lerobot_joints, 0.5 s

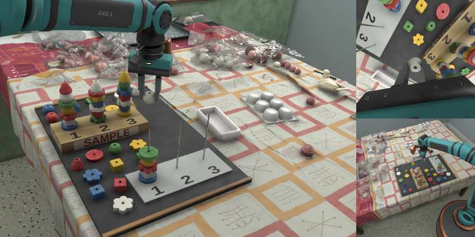R joints -35 5 99 0 76 -27, 585 373 165, 0 1 -100, -89 46 0, 32. Camera 337 -487 636, 31 80 -52, 94 -33 7
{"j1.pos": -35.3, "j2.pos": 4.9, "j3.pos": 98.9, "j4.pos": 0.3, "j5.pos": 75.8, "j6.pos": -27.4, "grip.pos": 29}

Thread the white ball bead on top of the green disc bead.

{"j1.pos": -25.7, "j2.pos": -5.3, "j3.pos": 106.3, "j4.pos": 0.0, "j5.pos": 78.7, "j6.pos": -36.9, "grip.pos": 23}
